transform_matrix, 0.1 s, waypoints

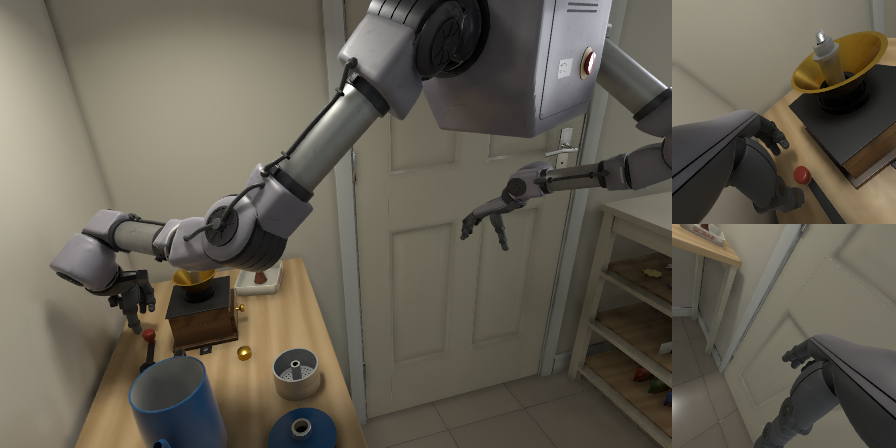R 147 -263 850, 0 0 -100, 100 0 0, 96, tips 15 -12 123, 26 105 124, 5 106 125, -16 106 122, -40 102 103. L 502 537 873, 1 0 -100, -82 57 0, 56, tips 15 -12 124, 24 -83 125, 5 -82 125, -11 -40 66, -27 -37 59. Base. Camera -295 679 1360, 68 -61 -41, -69 -72 -7
right matrix: 0.000 1.000 0.000 0.147 1.000 0.000 0.000 -0.263 0.000 0.000 -1.000 0.850; gripper: 0.096; thumb: 0.015 -0.012 0.123; index: 0.026 0.105 0.124; middle: 0.005 0.106 0.125; ring: -0.016 0.106 0.122; little: -0.040 0.102 0.103
left matrix: -0.568 -0.823 0.006 0.502 -0.823 0.568 0.003 0.537 -0.006 -0.004 -1.000 0.873; gripper: 0.056; thumb: 0.015 -0.012 0.124; index: 0.024 -0.083 0.125; middle: 0.005 -0.082 0.125; ring: -0.011 -0.040 0.066; little: -0.027 -0.037 0.059
base: 0.000 0.000 0.000

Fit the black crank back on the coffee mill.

right matrix: 0.000 1.000 0.000 0.147 1.000 0.000 0.000 -0.263 0.000 0.000 -1.000 0.851
left matrix: -0.567 -0.823 0.006 0.501 -0.823 0.567 0.003 0.537 -0.006 -0.003 -1.000 0.874; gripper: 0.058; thumb: 0.015 -0.010 0.124; index: 0.024 -0.084 0.125; middle: 0.005 -0.084 0.125; ring: -0.011 -0.040 0.067
